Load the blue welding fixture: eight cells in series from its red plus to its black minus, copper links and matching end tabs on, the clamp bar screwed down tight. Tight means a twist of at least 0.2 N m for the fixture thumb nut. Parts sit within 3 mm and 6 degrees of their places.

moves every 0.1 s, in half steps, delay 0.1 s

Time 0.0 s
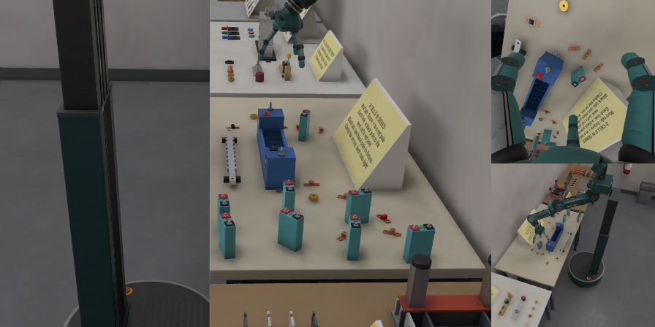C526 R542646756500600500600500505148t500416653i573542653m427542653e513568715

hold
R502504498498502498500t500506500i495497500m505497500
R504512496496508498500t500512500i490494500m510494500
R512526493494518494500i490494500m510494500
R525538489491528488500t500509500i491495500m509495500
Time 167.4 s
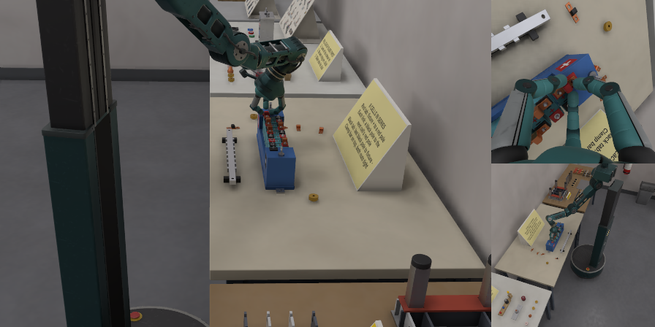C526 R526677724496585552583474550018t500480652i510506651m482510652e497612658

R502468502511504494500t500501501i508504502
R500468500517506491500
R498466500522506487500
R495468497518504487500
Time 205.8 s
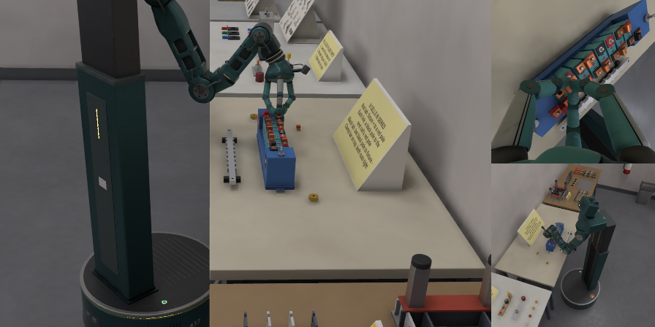C526 R536677715501586449414474456005t500485652i503502650m488507652e475671745

Ri495496497m511491493
R500500500i495496496m511491493
Ri495496496m511491493
R500502500i495496496m511491493
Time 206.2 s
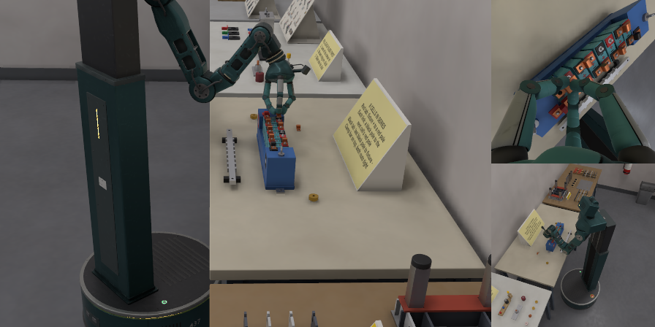C526 R536677715500586448414474457005t500485652i503502650m488507652e476670746

R503506500501500501500i495496497m511490493
R503508500i495496497m511490493
R501508499i496496497m511490493
R500512500501500499500i495496497m511490493
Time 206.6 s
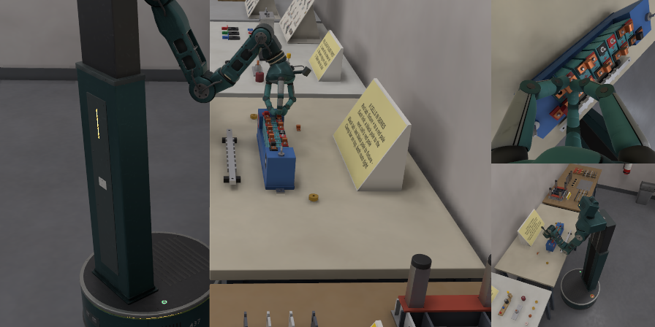C526 R536679715499586449414473457005t500485652i503502650m488507652e475671745

R500514500t500510496i495496497m511490493
R500510500i496496497m511490493
R500504500i496496496m511490493
Ri496496497m511490493
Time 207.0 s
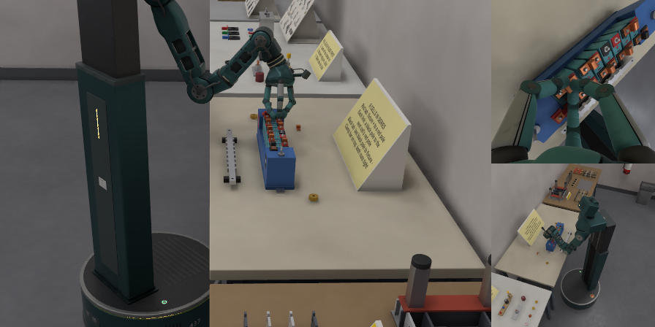C526 R536681715500586449414474456005t500485652i503502650m488507652e474671746

Ri496496497m511490493
Rt500506497i498498499m507493496
R500502500t500502499i499499500m502498499
Rt500499500i501500500m499500500
Rt500499500
Rt500498500i502501500m499501500
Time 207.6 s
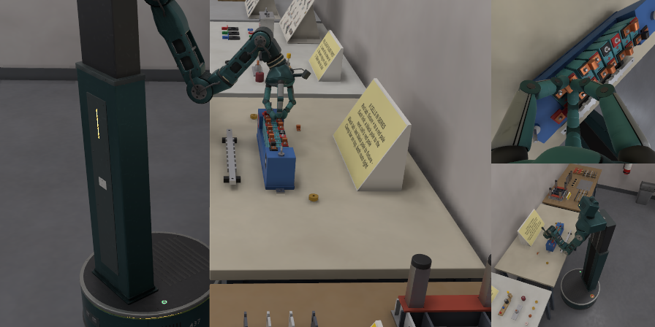C526 R536681715500586449414474456008t500483652i504502650m486508653e474671746

Rt500498500i502501500m498501500
R500498500t500495500i507504501m496502500
R500484500i511506501
R501470501t500498500m498501500
R508464512500500497500i508505501m499501500
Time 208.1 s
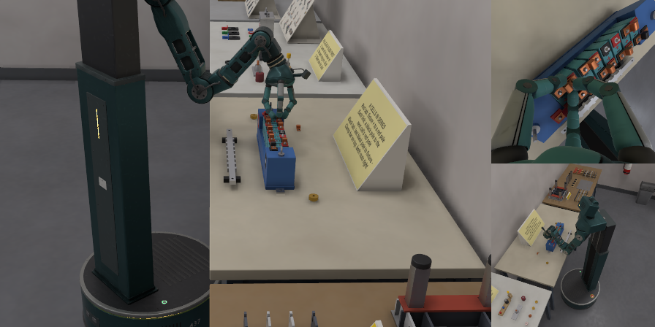C526 R536679715500586449414474456019t500479652i511507651m483510653e476670745

R521466527503500494500i505503501
R544482553508502494500
R562504578513502498500
R568528591514500499500
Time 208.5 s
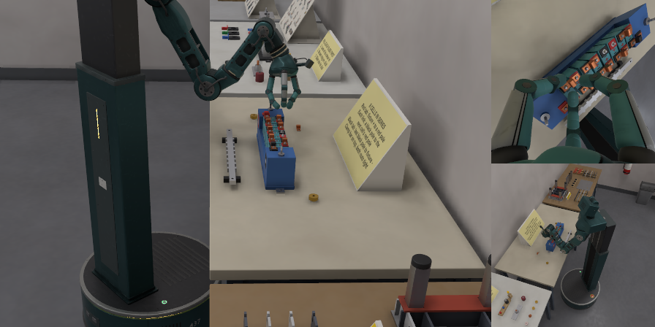C526 R543674723502588453413479456024t500479652i517510652m482510653e483667748

R563548595514500502500
R544568594513500504500
R530580592511500502500
R518584584510498501500
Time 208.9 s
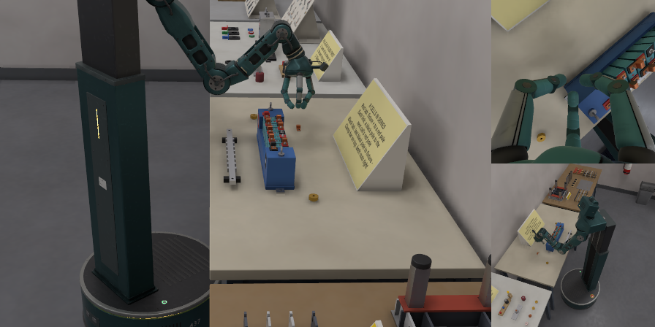C526 R555687745499592461413481455025t500479652i518510652m482510653e485666755

R512578573508498500500
R507560555
R503540535504498498500
R501520517
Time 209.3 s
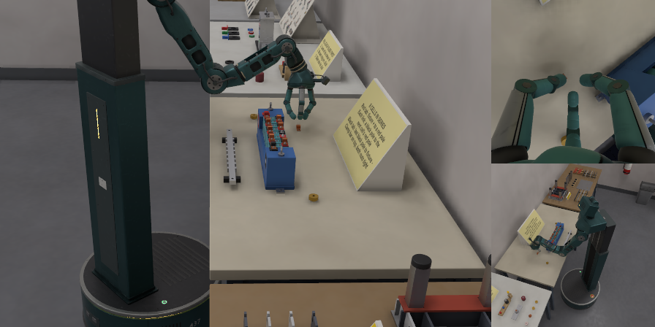C526 R557699757499594465413482453025t500479652i518510652m482510653e482668759

R500508506
hold
hold
R500512500501502499500
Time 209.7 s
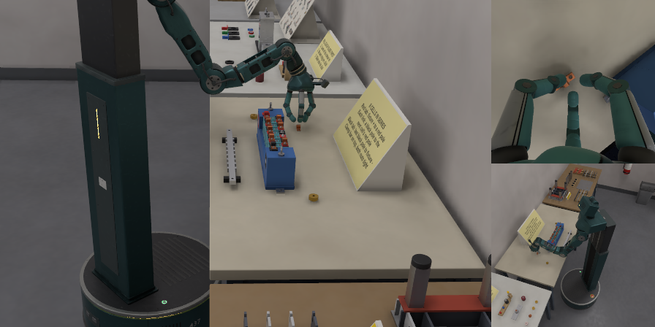C526 R557701758500594466414483452025t500479652i518510652m482510653e481668759

R499526501
R499530501
R500522500t500502500i499499501m503498500
R500514500t500505500i497498501m505497500
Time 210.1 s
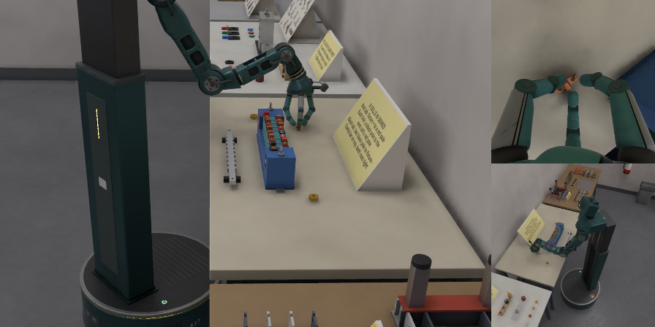C526 R557706758500594466413483453025t500479652i518510652m482510653e479669759

R500506500i496498500
R500502500t500505500i495497500m505497500
Rt500500501i495497500m501499500
Rt500499500i495497500
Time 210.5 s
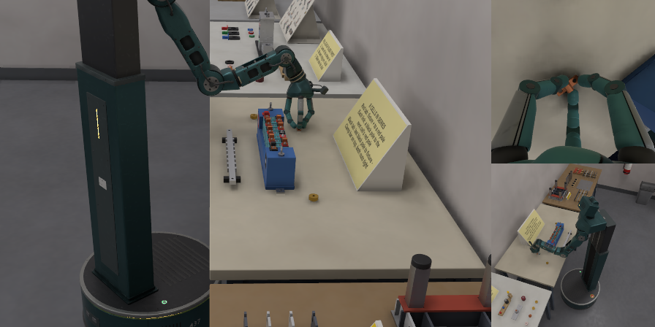C526 R557707758500594466413484453015t500484653i514508653m486508653e479669759

Ri495497499
Ri495497499
Ri495497500
hold
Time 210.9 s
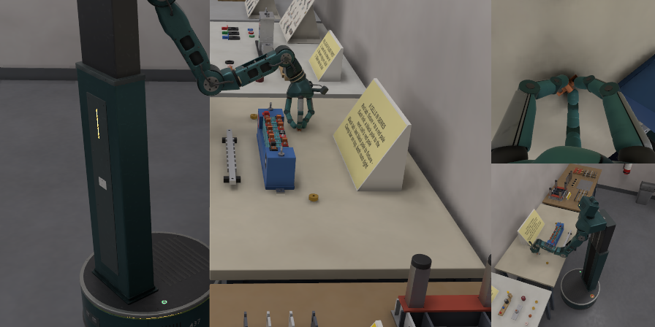C526 R557707758500594466413484453012t500483653i508505652m486508653e479669759

Rt500501500i499500500m502499499
Rt500505498i496498497m507496497
Rt500508497i492495494m511493494
R500498500t500510495i490494492m514492492
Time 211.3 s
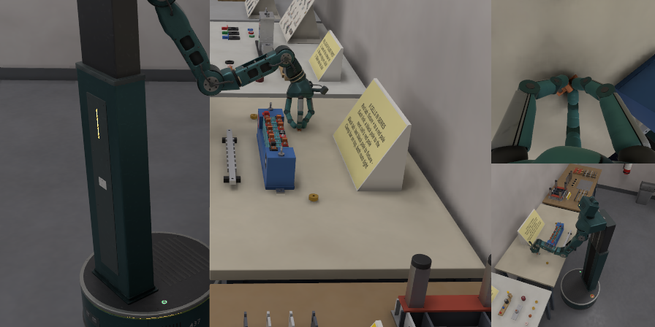C526 R557707758500594466413484453007t500484652i504502651m488507653e479669759

R500484500i492495495
R500464494500502500500m512493493
R500446467501504501500i494496496
R497436435502504504500
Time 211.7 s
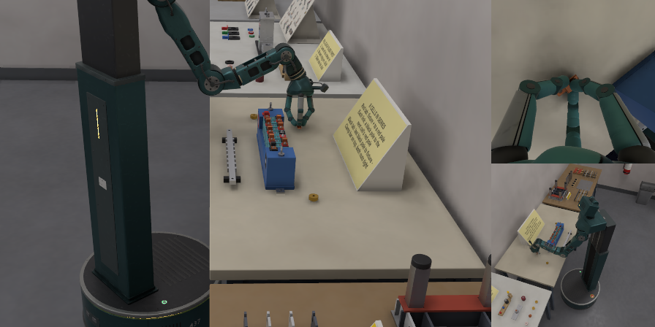C526 R557702757500594466413483454005t500484652i503502650m488507652e481668758

R494428405504506504500
R492426387504506504500
R485430379503502503500
R480436379
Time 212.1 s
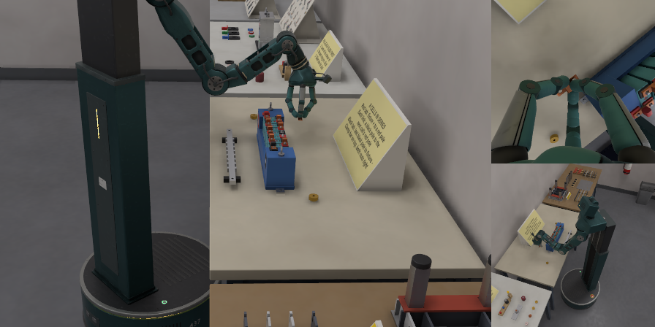C526 R555687737497595469412483456005t500484652i503502650m488507652e487665748

R471440377500498497500
R466446377497498494500
R460454375494498495500
R456466376494496495500
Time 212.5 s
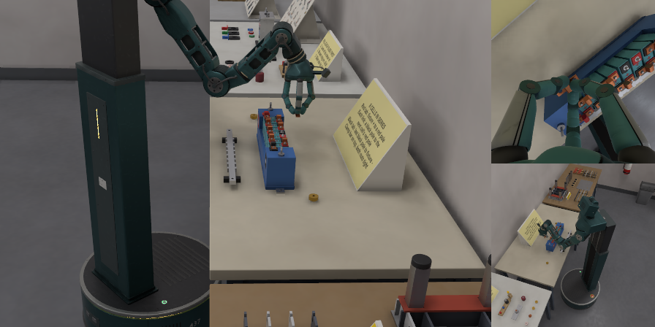C526 R548674708501595468412485455005t500484652i503502650m488507652e487662735

R450484382496496499500
R449504395496496502500i495497497m512492493
R464522430499496504500t500509496m512492493
R478530464m512492493
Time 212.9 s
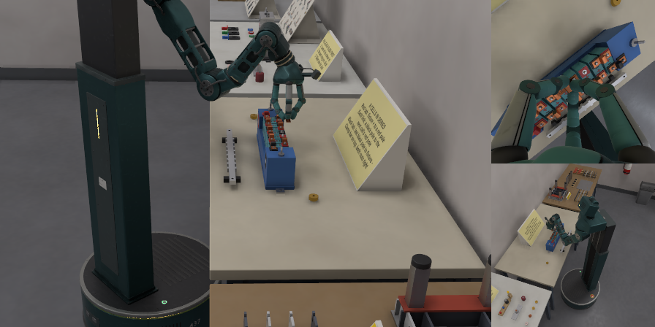C526 R539673687502594466413485453005t500484652i503502650m488507652e482662724

R492520488500498503500m512492493
Rm512491493
Rm511491493
Rm511491493
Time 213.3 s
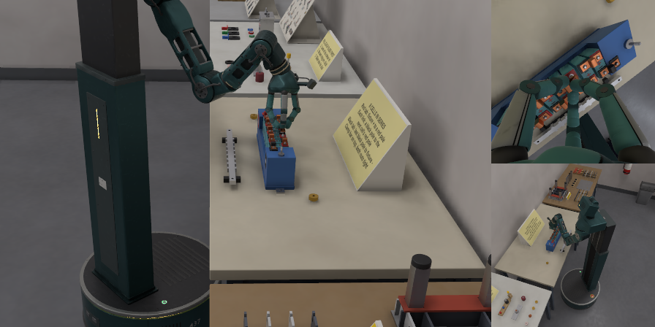C526 R537677685501594466414483451005t500484652i503502650m488507652e481663724

Rm511491493
R501504501499502499500m511491493
R501506501499504499500m511491493
R500508500499506499500m511491493
R501510499m511491493
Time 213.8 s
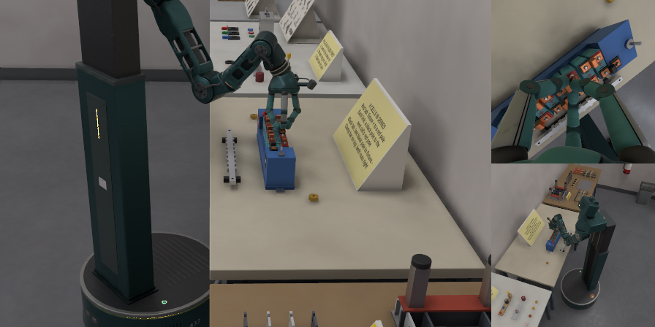C526 R538678685501594466413484453005t500484652i503502650m488507652e480663725

R500514500499502499500t500510495m511491493
R500516500i495496497m511491493
Ri496496497m511491493
Ri495496497m511491493
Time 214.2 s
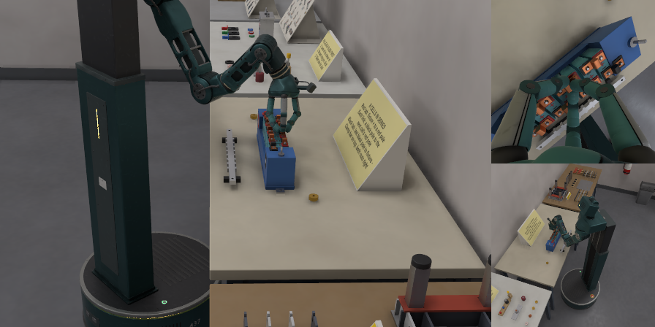C526 R538680684501594465412484455005t500484652i503502650m488507652e479665726

R500500500i495496497m511490493
Ri495496497m511490493
Rt500507497i497497498m508493495
R500502500t500502499i499499499m503497498
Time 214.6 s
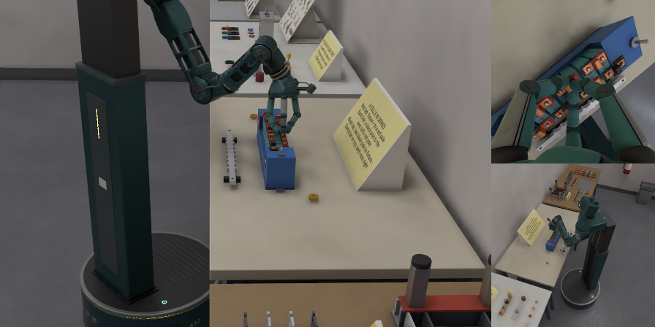C526 R538681684501594465412484455005t500484652i503502650m488507652e479665726

Rt500499500i501500500m499500500
Rt500499500i501501500m499501500
Rt500498500i502501500m499501500
Rt500498500i502501500m498501500
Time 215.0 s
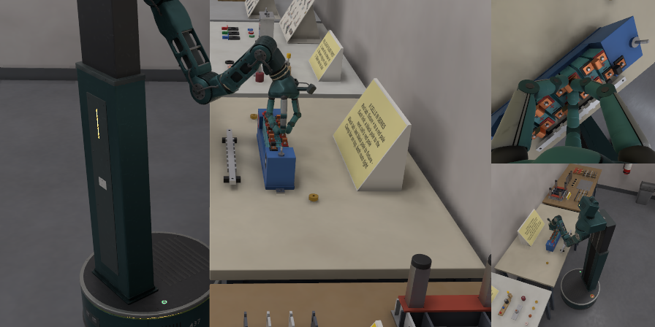C526 R538681684501594465412484455010t500482652i505503650m486508653e479665726

R500496500t500496500i504502500m497502500
R500484500t500497500
R499472501t500499500i506503501
R494464500503504494500t500495500i513508502m495503500
R486460498504508487500t500489500i517510502m490506500
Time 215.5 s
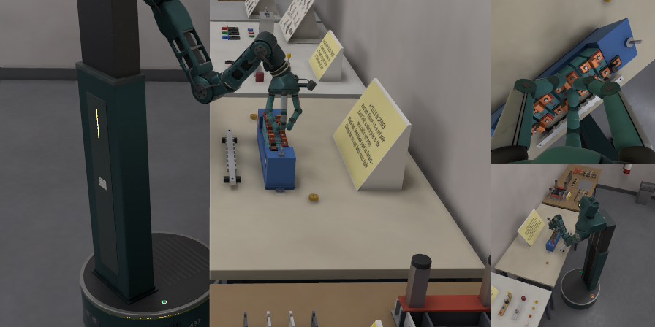C526 R537676685502594465412485455020t500478652i511506651m483510653e480663725

R457470494509516481500t500484500i520511501m486508500
R426486492513524480500t500489500
R399510495519530482500
R390532500524534489500i504502500
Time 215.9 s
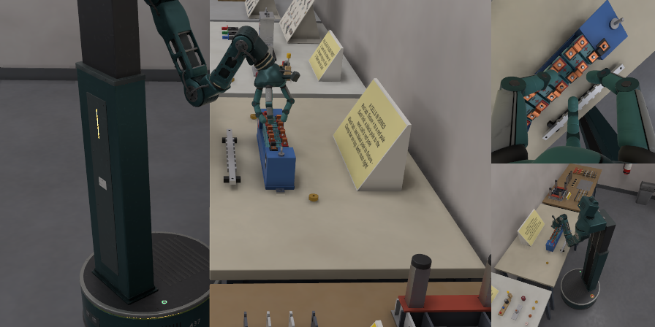C526 R524673683511596473405502469053t500464652i530517652m470517653e470668724

R396558511525530499500
R415574520527524506500
R433580526526520510500
R449578527525516512500
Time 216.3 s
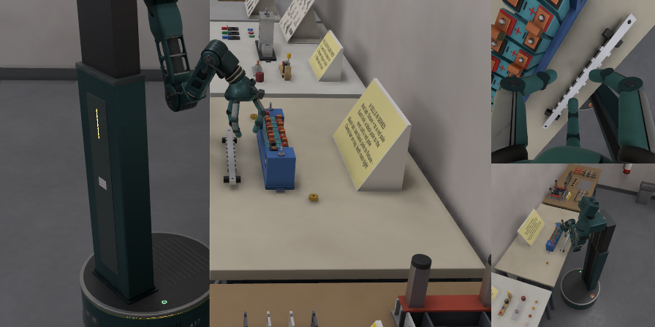C526 R505687687506599490401504489055t500464652i531518652m469518653e456674731

R463562523519510509500
R475542515513506506500
R488520508
R497506503501502501500
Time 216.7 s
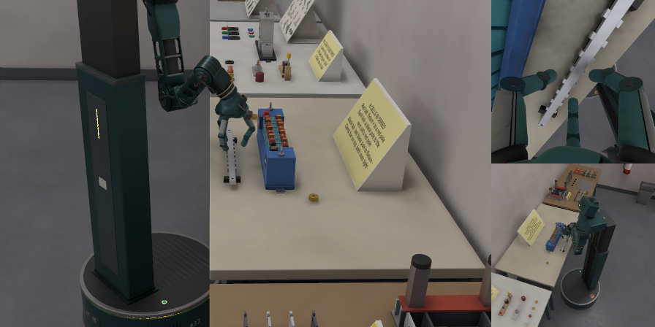C526 R499696691501600500400501494055t500464652i531518652m469518653e451676736

hold
R500500500
R500502500
R497516500
R497530500499500501500
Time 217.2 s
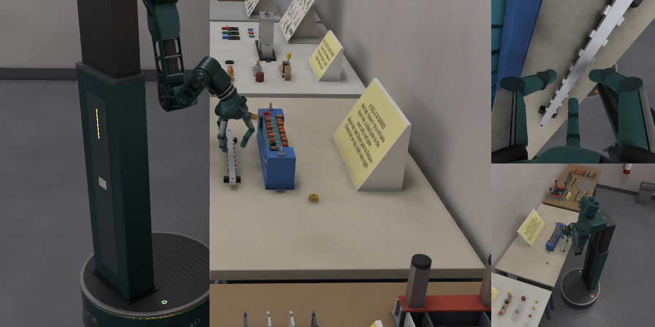C526 R499697691501600500400501495055t500464652i531518652m469518653e451676737

R499534499
R500528500t500502500i498499500m503498500
R500518500t500505500i496498500m505497500
hold
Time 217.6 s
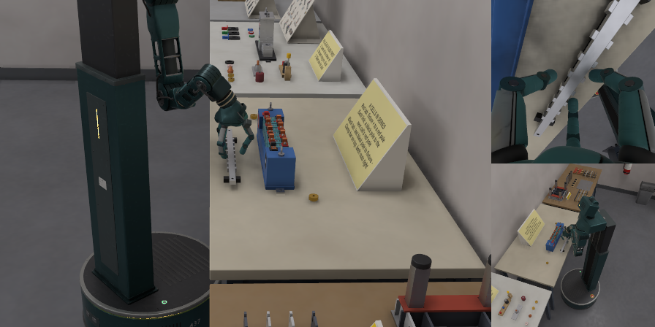C526 R499703691500600500400500495053t500465652i530518652m470517653e449677739

R500502500t500505500i496498500m505497500
R500500500t500504500i496498500m505497500
Rt500504500i496498500m500500499
Rt500504500i501500500m500500499
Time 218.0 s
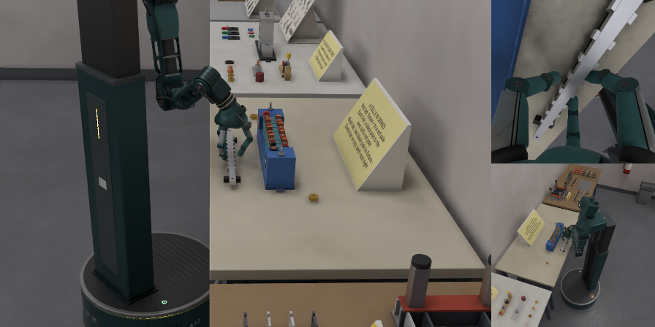C526 R499704691500600499400500495043t500471652i526515653m474515653e449677740

Rt500504500
Rt500504500
Rt500504500
Rt500504500m500500501
